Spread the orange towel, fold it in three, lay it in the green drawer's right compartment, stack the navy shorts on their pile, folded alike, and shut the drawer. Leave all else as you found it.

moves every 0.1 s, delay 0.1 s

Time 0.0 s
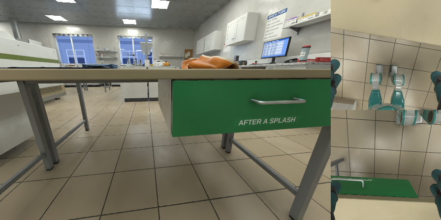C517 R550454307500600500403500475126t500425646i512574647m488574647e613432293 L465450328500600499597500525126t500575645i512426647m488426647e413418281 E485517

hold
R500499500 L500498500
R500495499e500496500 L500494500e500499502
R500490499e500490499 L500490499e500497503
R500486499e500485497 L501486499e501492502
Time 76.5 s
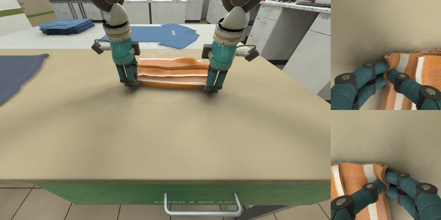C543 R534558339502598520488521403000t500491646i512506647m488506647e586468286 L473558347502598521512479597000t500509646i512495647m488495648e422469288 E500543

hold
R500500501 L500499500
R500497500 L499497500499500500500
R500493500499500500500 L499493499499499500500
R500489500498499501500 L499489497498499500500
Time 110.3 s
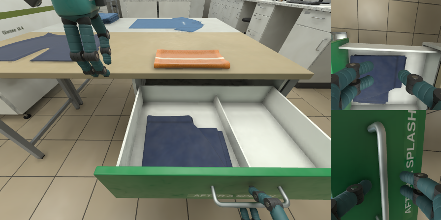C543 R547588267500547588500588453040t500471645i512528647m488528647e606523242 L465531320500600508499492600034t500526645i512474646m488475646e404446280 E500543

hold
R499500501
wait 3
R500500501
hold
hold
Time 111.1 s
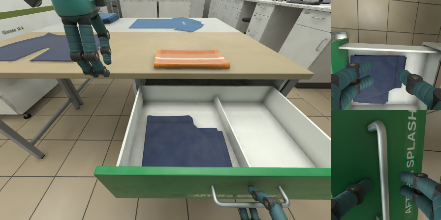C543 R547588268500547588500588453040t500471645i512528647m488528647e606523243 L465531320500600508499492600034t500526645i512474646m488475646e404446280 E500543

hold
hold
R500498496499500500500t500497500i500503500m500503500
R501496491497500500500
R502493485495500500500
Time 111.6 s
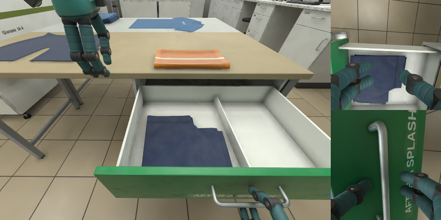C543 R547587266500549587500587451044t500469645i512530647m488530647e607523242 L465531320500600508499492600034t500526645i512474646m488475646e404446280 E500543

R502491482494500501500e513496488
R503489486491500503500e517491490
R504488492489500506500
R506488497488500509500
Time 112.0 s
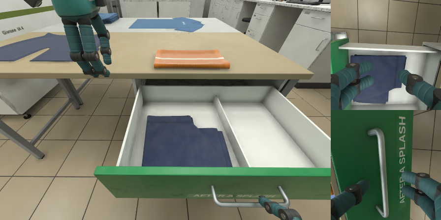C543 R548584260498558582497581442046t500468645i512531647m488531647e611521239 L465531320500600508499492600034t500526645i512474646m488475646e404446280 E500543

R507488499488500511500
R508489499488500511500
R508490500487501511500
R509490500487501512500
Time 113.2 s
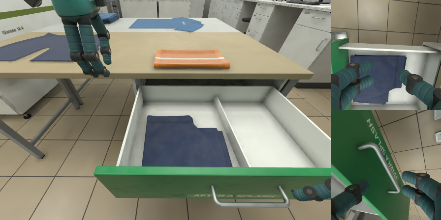C543 R558570259465585540463527411046t500468645i512531647m488531647e635474237 L465531320500600509499491600034t500526645i512474646m488475646e404447280 E500543

R507486505487508505500e497466507
R508485507487509506500
R508485507486509506500
R507485508486509506500e499475495
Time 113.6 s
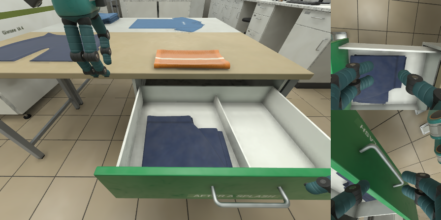C543 R561563261462588528450505414046t500468645i512531647m488531647e634459239 L465531321500600508499492600034t500526645i512474646m488475646e404447280 E500543

R505485509487509506500e498477497
R504486509487509506500e494478503
R503486509487509506500e491475509
R502489509488509505500e491481510
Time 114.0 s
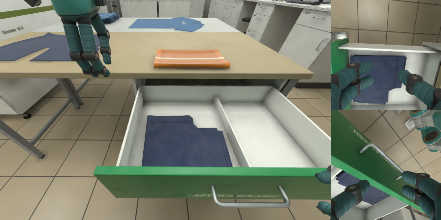C543 R563557265457589516439484422046t500468645i512531647m488531647e633448238 L465531321500600509499491600034t500526645i512474646m488475646e404447280 E500543

R501491509489510503500e494490506
R500490509490512502500e499496498
R499491508491514500500e502501495
R498492507492516498500e503503495
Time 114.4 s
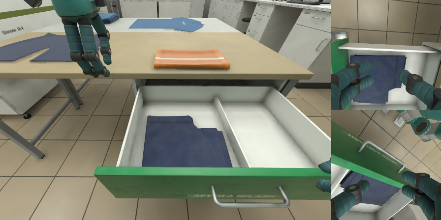C543 R563552269455589509429470437046t500468645i512531647m488531647e630443240 L465531321500600508499492600034t500526645i512474646m488475646e404447280 E500543

R497492509493516497500e502503498
R496492510493515498500e500504501
R495492511493516498500e499503504
R495493512493516498500e498504506
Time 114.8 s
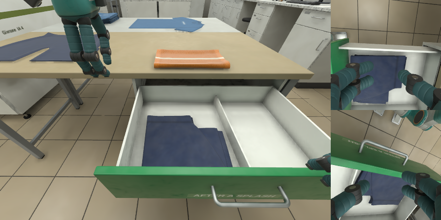C543 R561548273461592509413467462046t500468645i512531647m488531647e631444240 L465531321500600509499491600034t500526645i512474646m488475646e404446280 E500543

R495494512492515498500
R494492512493515498500
R494494512493515498500
R494494513493516498500
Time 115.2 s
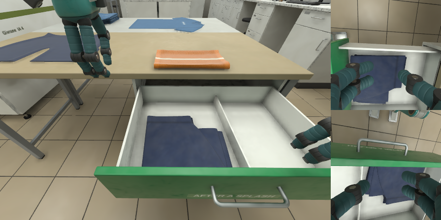C543 R559546278466594507407467483046t500468645i512531647m488531647e629444243 L465531320500600508499492600034t500526645i512474646m488475646e404447280 E500543

R493494513493516498500
R493494512493515498500
R494494512492515498500
R493494512492516498500
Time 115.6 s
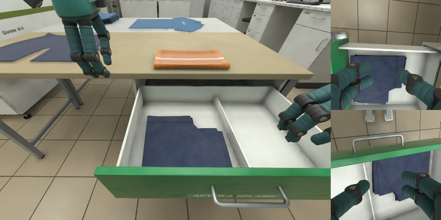C543 R557544283470595504405470510046t500468645i512531647m488531647e626443249 L465531320500600508499492600034t500526645i512474646m488475646e404447280 E500543

R493495512493515498500
R493496512494515498500e489494514
R494495512496516498500
R494495511497517497500
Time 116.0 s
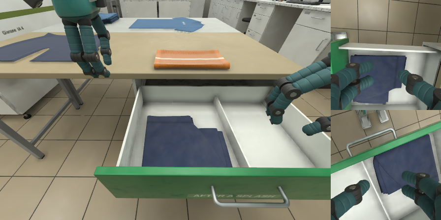C543 R554542288474597501409475535046t500468645i512531647m488531647e621442256 L465531320500600508499492600034t500526645i512474646m488475646e404447280 E500543

R494495510498517497500
R493496510499517498500
R493496511500517498500
R493496511499517498500
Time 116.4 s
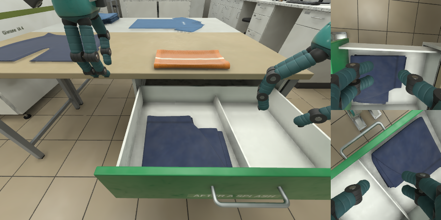C543 R551540293478598504421480557046t500468645i512531647m488531647e617440260 L465531320500600508499492600034t500526645i512474646m488475646e404447280 E500543

R492495511499517498500
R492496511499517498500e487493511
R492496510499517497500
R492496510499517497500
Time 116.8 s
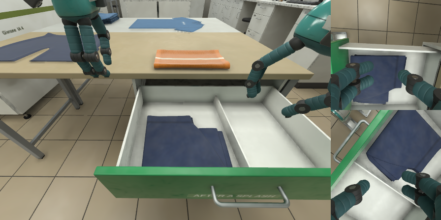C543 R548538298483598508437484576046t500468645i512531647m488531647e613438264 L465531320500600508499492600034t500526645i512474646m488475646e404447280 E500543

R491495511499517498500
R491497511499517498500
R491497511499517498500
R491497511499517498500
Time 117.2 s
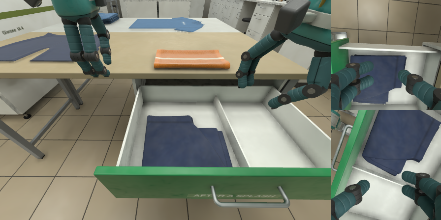C543 R544536303490599509461487591046t500468645i512531647m488531647e605436270 L465531320500600508499492600034t500526645i512474646m488475646e404446280 E500543

R491497510499517498500
R490497510499516498500
R491497511499516497500e481495510
R492497509499514498500e482495509
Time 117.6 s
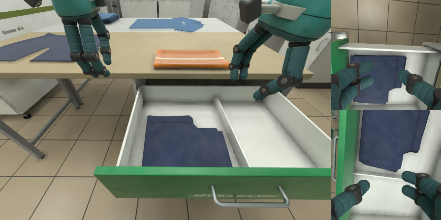C543 R540535307495599510482490598046t500468645i512531647m488531647e600436273 L465531320500600508499492600034t500526645i512474646m488475646e404447280 E500543

R493498507499512498500
R495500505499509499500
R496498504500506499500
R498499502
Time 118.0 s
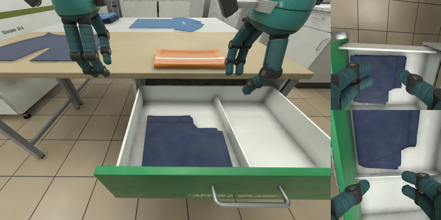C543 R538534310500600509498491600046t500468645i512531647m488531647e594434277 L465531320500600508499492600034t500526645i512474646m488475646e404446280 E500543

R499500501500501500500
hold
hold
hold
B503497500
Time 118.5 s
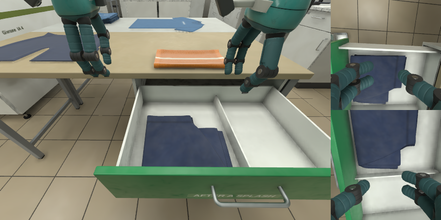C543 R538534311500600509500491600046t500468645i512531647m488531647e593434277 L465531320500600508499492600034t500526645i512474646m488475646e404446280 E500543

B510491500
B518484500
B525477500
B530472500
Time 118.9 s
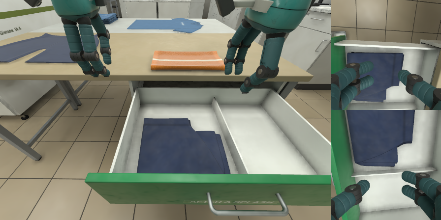C543 R538533311500600509500491600046t500468645i512531647m488531647e592434276 L465531321500600509499491600034t500526645i512474646m488475646e403446279 E500543

B534468500
B535467499
B534468499
B532470500
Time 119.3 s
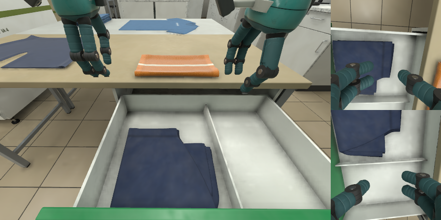C543 R538534311500600509500491600046t500468645i512531647m488531647e591434275 L465531320500600508499492600034t500526645i512474646m488475646e402446278 E500543

R500500499 B528474500
B522480500
B514487500
B506494500
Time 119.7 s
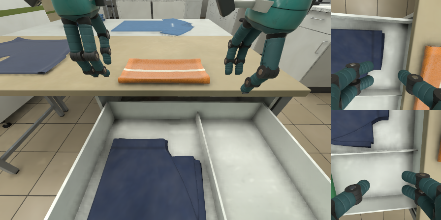C543 R538534310500600508500492600046t500468645i512531647m488531647e592434276 L465531320500600508499492600034t500526645i512474646m488475646e403446278 E500543

hold
hold
hold
hold
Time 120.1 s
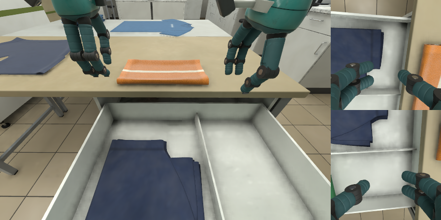C543 R538534310500600509500491600046t500468645i512531647m488531647e593434277 L465531321500600509499491600034t500526645i512474646m488475646e404446280 E500543

hold
hold
hold
R499501504t500497500i500503500m500503500 L500502503t500508500i500493500m500492500
R498503509 L500504507t500509500i500491500m500491500
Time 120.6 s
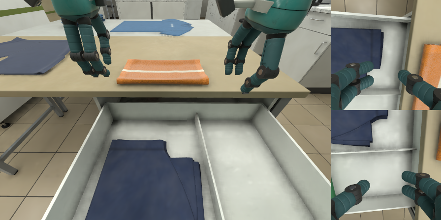C543 R538534310500600509500491600046t500468645i512531647m488531647e593434277 L465531320500600508499492600034t500526645i512474646m488475646e404446280 E500543

R497506515501500500500i500503500 L501507511501500500500
R495507519 L501508515i500496500
R494509525502500500500 L501510520502500500500
R493510530502500500500 L502512523502500500500
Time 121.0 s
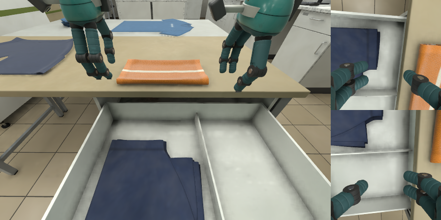C543 R536536316500600509500491600051t500465645i512534646m488533647e590437279 L465534325500600509499491600051t500535645i512466646m488467646e406449281 E500543

R493511532502500500500 L502513525502500500500
R493511532502500500500e482514511 L501514526502500500500
R492511533503500500500 L501514526503500500500
R492511533503500500500 L502514525503500500500
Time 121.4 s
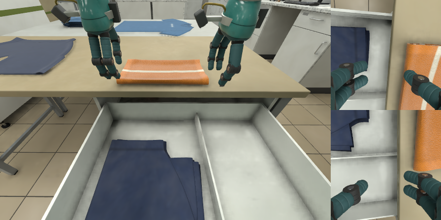C543 R533541330500599512500488599051t500465645i512534646m488534647e584444284 L466539336500599512499488599052t500535645i512466646m488466646e411454284 E500543

R492511532503500500500 L502513525503500500500
R493511531 L501512525
R494509527502500500500 L501511521502500500500
R495508522 L501509517502500500500
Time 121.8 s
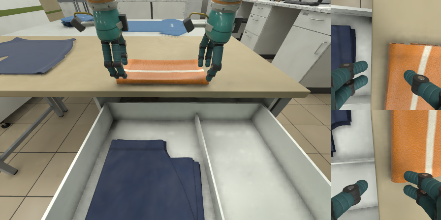C543 R530545344500599515500485599052t500465645i512534646m488534647e576452288 L467545347500599515499485599052t500535645i512466646m488466646e417461287 E500543

R496505516502500500500 L501506512
R498504510 L500505508501500500500
R499502506 L500502504
L500501502
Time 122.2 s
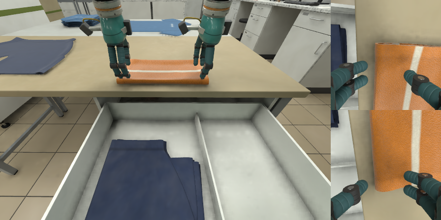C543 R528548352500599517500483599052t500465645i512534646m488534647e571458290 L467548352500599517499483599052t500535645i512466646m488466646e422464288 E500543

hold
hold
R501502500 L500502500
R500505501 L499505500
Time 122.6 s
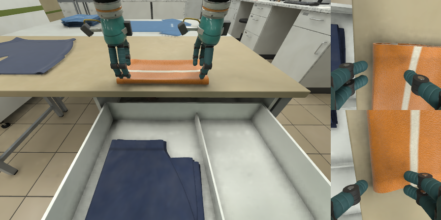C543 R528548352500598517500483598052t500465645i512534646m488534647e570458290 L467548353500599517499483599052t500535645i512466646m488466646e422465288 E500543

R500510501 L499510501
R499513502e494507501 L498513502
R500514503e493508501 L498515502
R499514502 L498514501
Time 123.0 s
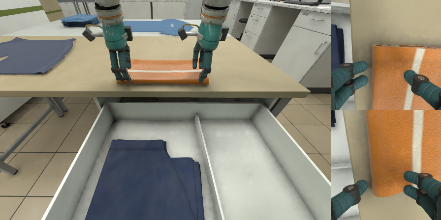C543 R528552353500599517500483599052t500465645i512534646m488534647e569461290 L467552353500599517499483599052t500535645i512466646m488466646e423467288 E500543

R500511501 L498511501
R500508501 L499508501
hold
hold
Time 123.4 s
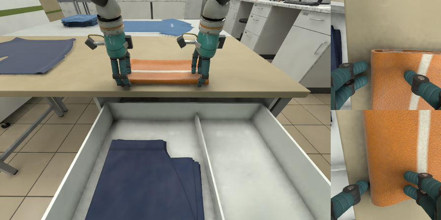C543 R528557354500598517500483598052t500465645i512534646m488534647e567465290 L466557354500599517499483599052t500535645i512466646m488466646e424471288 E500543

L499500500
Rm500501500
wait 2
R500500501t500505500i500495500m500495500 L500500501t500495500i500505500m500504500
R500501502 L500500502
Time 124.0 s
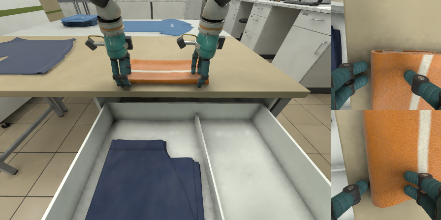C543 R528557354500598517500483598052t500465645i512534646m488534647e567465290 L466557354500599517499483599052t500535645i512466646m488466646e424471288 E500543

R500501502t500505500i500495500m500495500 L500500503i500505500m500504500
R500500502t500505500i500495500m500494500 L500501502t500495500i500505500m500504500
R500500502t500505500i500495500m500494500 L500500502i500505500m500504500
R500501502t500505500i500495500m500494500 L500500502t500496500i500505500m500504500
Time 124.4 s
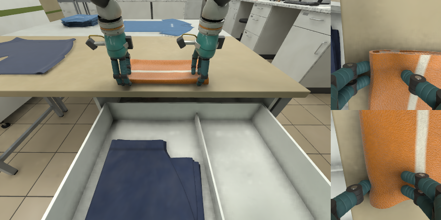C543 R528557354500598518500482598041t500471645i512529647m488529647e566465290 L466557355500599517499483599042t500530645i512471647m488470646e424471288 E500543

R500501502t500505500i500495500m500494500 L500500503t500496500i500505500m500504500
R500500503t500505500i500495500m500494500 Lt500495500i500505500m500504500
Rt500505500i500495500m500494500 L500500502i500505500m500504500
R500501502t500505500i500495500m500494500 L500500503t500495500i500505500m500504500
